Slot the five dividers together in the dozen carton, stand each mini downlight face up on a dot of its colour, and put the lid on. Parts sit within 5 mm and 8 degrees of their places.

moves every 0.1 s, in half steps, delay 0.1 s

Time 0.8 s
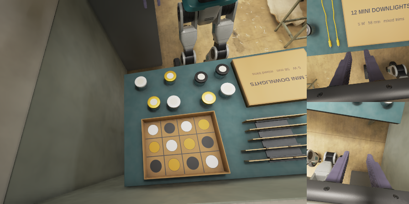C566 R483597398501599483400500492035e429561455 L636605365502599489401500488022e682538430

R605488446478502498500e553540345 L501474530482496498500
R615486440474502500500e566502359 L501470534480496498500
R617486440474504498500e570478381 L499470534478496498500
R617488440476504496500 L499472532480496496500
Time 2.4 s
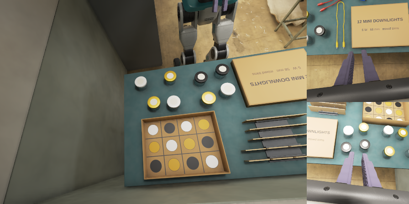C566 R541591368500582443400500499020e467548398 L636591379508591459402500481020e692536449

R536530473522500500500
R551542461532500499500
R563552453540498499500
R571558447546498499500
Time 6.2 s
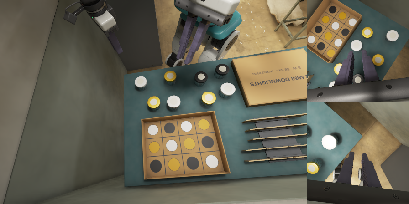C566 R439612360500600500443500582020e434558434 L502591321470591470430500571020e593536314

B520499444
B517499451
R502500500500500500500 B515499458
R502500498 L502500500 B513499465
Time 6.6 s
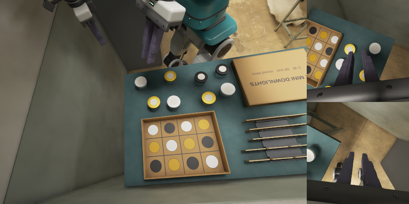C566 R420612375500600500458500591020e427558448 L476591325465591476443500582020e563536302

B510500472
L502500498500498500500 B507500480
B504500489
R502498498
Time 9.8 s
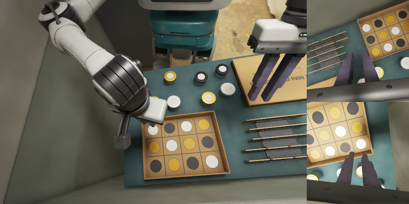C566 R477612278500600500404500530020e428558333 L551591286494591458401500513020e627536335

R530528509500486500540 L522518488506478500500
R550548517500476500540 L538530479508466500500
R566564521500470500540 L548540471512454500500
R574574525500466500540 L555548467514444502500
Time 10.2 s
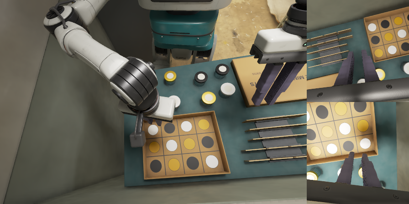C566 R483618280500600500402500520020e430561332 L555595283501592461400500498020e626537333

R572576523500466500540 L561552465514438504500e496510488
R558576519500472500534 L563552465514438506500
R540572513500482500500 L559550465512438508500
R520570506500490498500 L557552465512436508500
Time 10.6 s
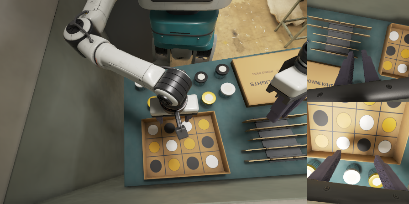C566 R498635285499600500400499496090e438569330 L568606276512596475411500454020e625540330

R506564504 L557552465512436510500
R498542512 L557552465510438512500
R498520524 L557552465506438512500
R498506528 L555552463504438512500e500518494
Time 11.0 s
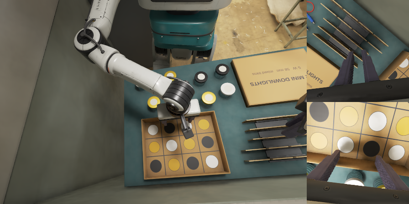C566 R500648287500600500400500491090e439576330 L581618268513599491443500418020e625546328

R496502528 L553550463504438514500
R498500522 L547544463502444514500
R498498512 L541540469500450512500
R500486500 L530530475500464508500
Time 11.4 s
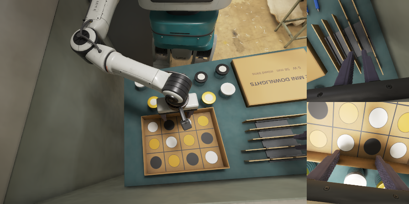C566 R500649292500600499400500491090e435577331 L593629260505600500486500401020e625550326

R500466490 L520518484498476506500
R494440490500504500500 L510508492498488502500
R480424492500512502500 L504502498
R440436489500532500500
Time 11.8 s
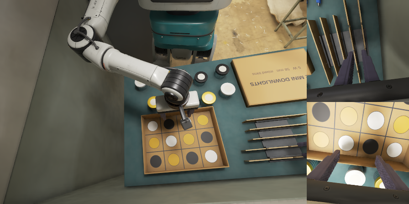C566 R500641291500600500400500492090e435573330 L598633256500600500507500400020e625553325

R400462486500552500500
R380480482500564500500
R376486482502566500500
R376488482502566500500
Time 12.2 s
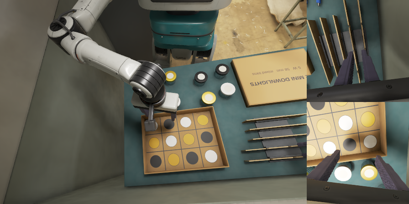C566 R481631288500600499404500527090e422568335 L598633256500600500506500400020e625553325

R376488482500566500500
R376488482500566502500
R376486482500566502500
R378488482500564500500
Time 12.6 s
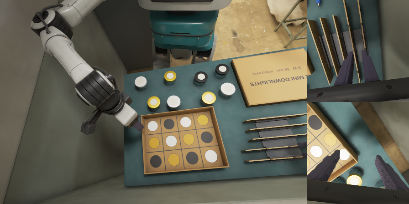C566 R453629284500600500429500570090e407567343 L598633256500600500506500400020e625553325

R378488484500564500500
R388490484500560502500
R402490486500552502500
R426492489500538502500
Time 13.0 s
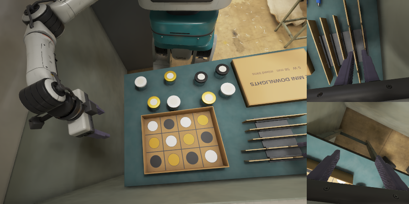C566 R427626280500600500470500596090e400566350 L598633256500600500506500400020e625553325

R452494493500526502500
R476496496
R492500498500504500500
R500500500
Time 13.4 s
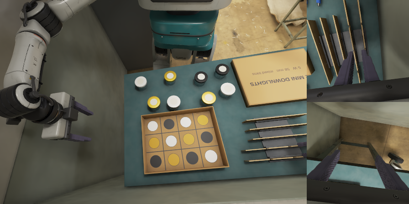C566 R415625279500600500491500600090e398565351 L598633256500600500506500400020e625553325

hold
hold
hold
L496508510500498500500
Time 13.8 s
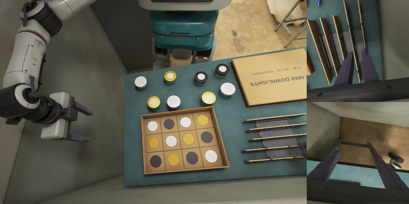C566 R415625279500600500492500600090e398565351 L598633256500600500506500400020e625553325

L492520520
L494536516500498500500
L498548508e504524498
L500552504
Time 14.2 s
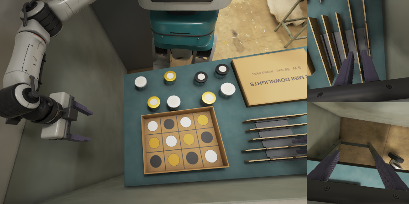C566 R415624279500600500492500600090e398565351 L597638259500600500507500400020e626554326

L500548500
L500538500
L500528500500500502480
L500514500
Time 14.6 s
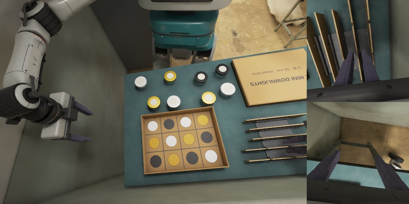C566 R415625279500600500492500600090e398565351 L597648260500600500508500400020e626559325

hold
hold
L500496500
L500480500
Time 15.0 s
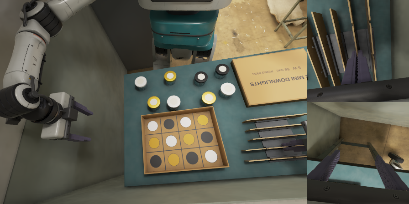C566 R415625279500600500492500600090e398565351 L597650260499600500508500400002e626560325

L500460500
L498436500
L492422500
L460434501500502498500
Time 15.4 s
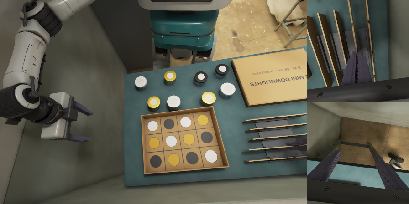C566 R415625279500600500492500600090e398565351 L596641260499600500508500400002e627557327

L424458499500504498500
L396482498502506500500e453476463
L380496500502508500500
L376504500500508500500
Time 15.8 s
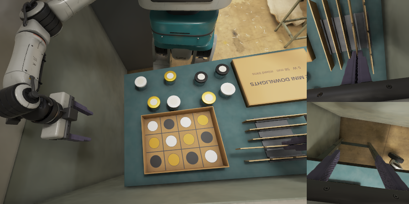C566 R415625279500600500492500600090e398565351 L582631259500600500505500400002e622552322

L376506500498506502500
L376504500500506502500
L376504500500508502500
L376506498500508502500e411498464
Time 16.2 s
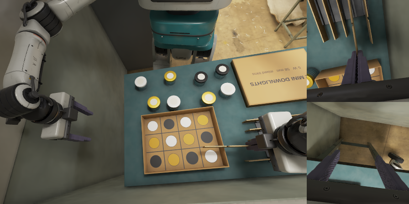C566 R415625279500600500492500600090e398565351 L555632259500600500500500400002e606551312

L376506498500508500500e403498470
L376504500498506500500e400504474
L378504500498506502500e402508482
L388504500498506502500
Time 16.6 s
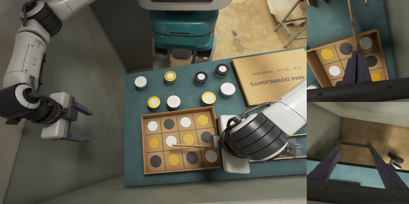C566 R415625279500600500492500600090e398565351 L527633259501600500494501400002e585551305

L402502500498506502500
L426502499500506502500
L452502499
L478502498
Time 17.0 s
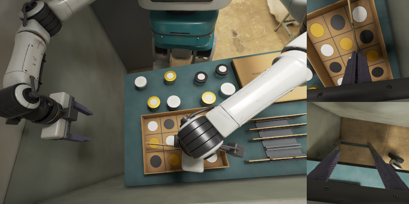C566 R415625279500600500492500600090e398565351 L506634259500600500490500401002e565554303

hold
hold
hold
L500516498
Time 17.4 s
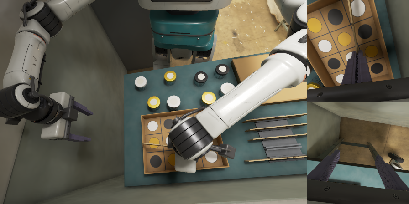C566 R415625279500600500492500600090e398565351 L503634259499600500489500401002e563555303

L502532498500498498500
L502540498498490498500
L500538500498482500500
R500500500 L500536500500476500500
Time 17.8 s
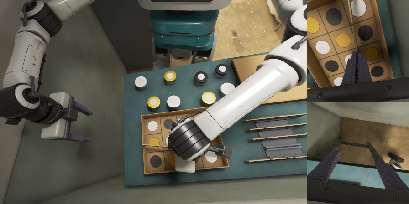C566 R415625279500600500492500600090e398565351 L503640259500600500493500400002e562558303

L500534500500476500500
L500532500500484500500
L500528500
L500520500
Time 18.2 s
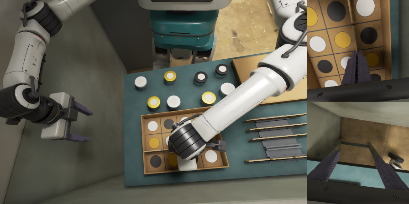C566 R415625279500600500492500600090e398565351 L503647259500600500508500400002e561561303

L500512500500500500518
L500506500
hold
hold
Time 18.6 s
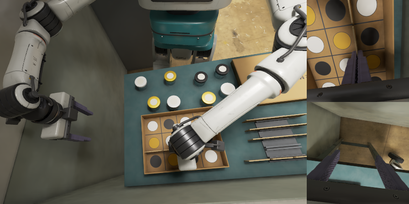C566 R415625279500600500492500600090e398565351 L503650259500600500509500400002e561563303

hold
hold
L502496500
L500482500
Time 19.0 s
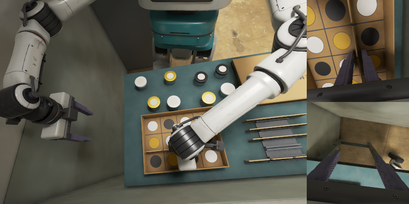C566 R415625279500600500492500600090e398565351 L503650259500600500509500400020e561563303

L500462500
L504442498
L514434498
L550444497498500500500
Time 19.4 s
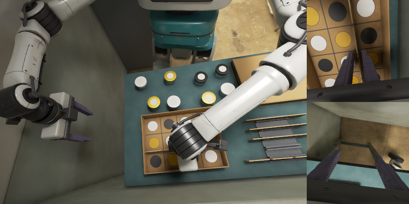C566 R415625279500600500492500600090e398565351 L503643259500600500509500400020e562559303

L592460494e586460503
L616480492498500500500
L620494492
L620500492500500500500
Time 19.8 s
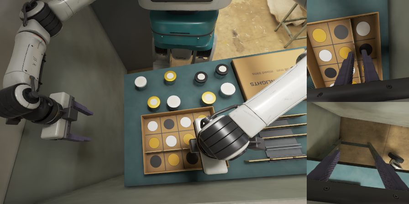C566 R415625279500600500492500600090e398565351 L521634257500600498509498400020e579551304

L620500490498500500500
L622500492
L622500492498500498500e579498533
L620500490498500498500e571498535
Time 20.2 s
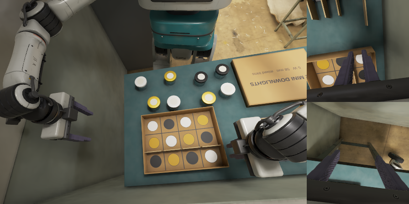C566 R415625279500600500492500600090e398565351 L547633256499600496509496400020e600551309

L620500490
L622500492498500498500
L620502492
L608500492498500498500
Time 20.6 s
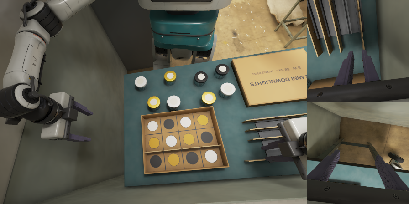C566 R415625279500600500492500600090e398565351 L574634254500600495508495400020e616552318

L594500492
L570500495498500500500
L546500495
L524500498
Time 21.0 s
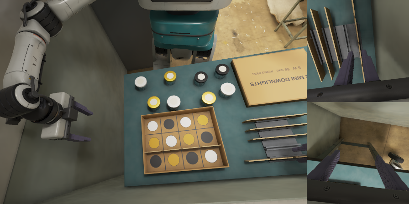C566 R415625279500600500492500600090e398565351 L594634252500600493508493401020e625555325

hold
hold
hold
hold
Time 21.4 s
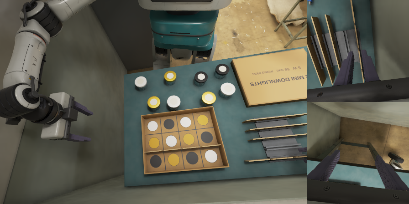C566 R415625279500600500492500600090e398565351 L597634252500600493508493401020e626555325

hold
hold
hold
L498520498e496500496
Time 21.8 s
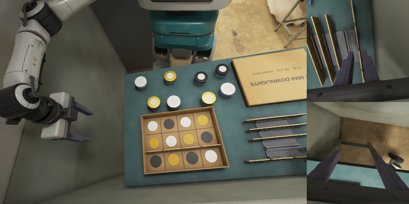C566 R415625279500600500492500600090e398565351 L597634252500600493508493401020e626555325

L498542496e492506490
L498556496
L500562496
L500552496
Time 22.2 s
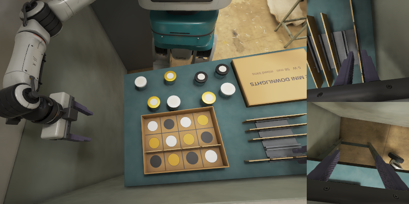C566 R415625279500600500492500600090e398565351 L597641251500600493508493401020e624557324

L500536498498500500480
L500518498
L500506500
hold
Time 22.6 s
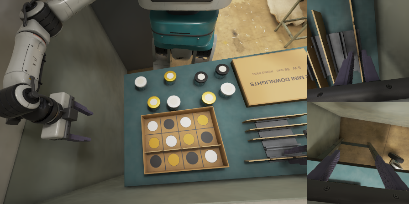C566 R415625279500600500492500600090e398565351 L597650251500600493508493401019e624560322

hold
hold
L500496500
L500480502
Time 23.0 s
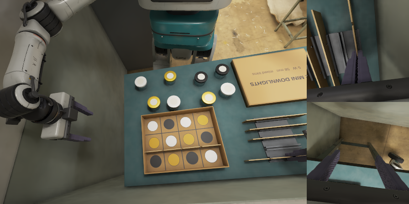C566 R415625279500600500492500600090e398565351 L597650251500600493508493401002e624560322

L500458502
L498434506
L488420510502500500500
L454434517502502500500
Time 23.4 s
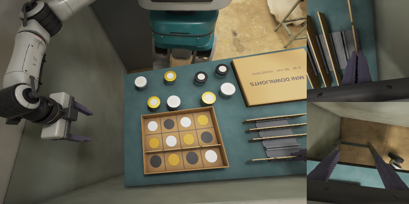C566 R415625279500600500492500600090e398565351 L597641251500600492508492401002e625557324

L416462523504504500500e480472488
L392486528504506498500e466472477
L381498532504508500500
L377504534504508500500
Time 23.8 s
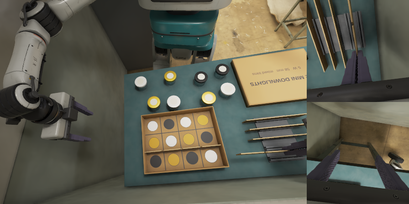C566 R415625279500600500492500600090e398565351 L581631256501600494506494400002e621551322

L375506534502506502500
L375504532502506502500
L377504532502508502500e429488463
L377504532504508502500e421488465
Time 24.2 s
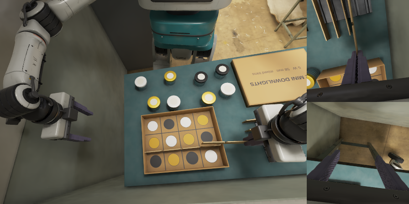C566 R415625279500600500492500600090e398565351 L554632263501600496500496400002e609549314

L377504534504508502500
L377506532502508500500
L377504532502506500500
L385504530502506502500
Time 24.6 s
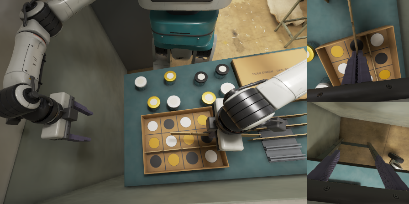C566 R415625279500600500492500600090e398565351 L526633271501600498494498400002e590548307

L400504526502506502500
L426502519500504502500
L450502513500502502500
L476502506500502502500e478496500
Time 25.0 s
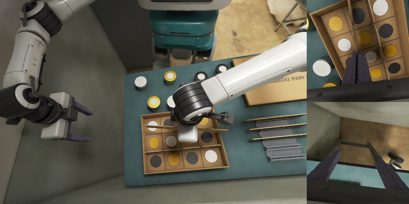C566 R415625279500600500492500600090e398565351 L505634276501600500490500400002e572550304

L492500502
hold
L502500500
hold
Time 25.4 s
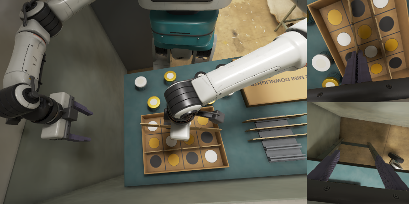C566 R415625279500600500492500600090e398565351 L501634277500600500489500401002e569549304

hold
L500516500
L500532498500498498500
L500540498500490500500
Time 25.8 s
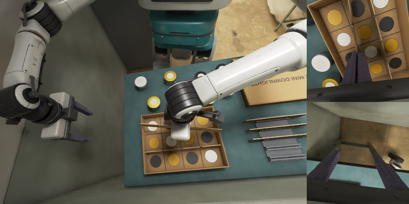C566 R415625279500600500492500600090e398565351 L501635277500600500489500401002e570550304

L500536498500482500500
L502536500500476500500
L500534500498476500500
L500532502500484500500
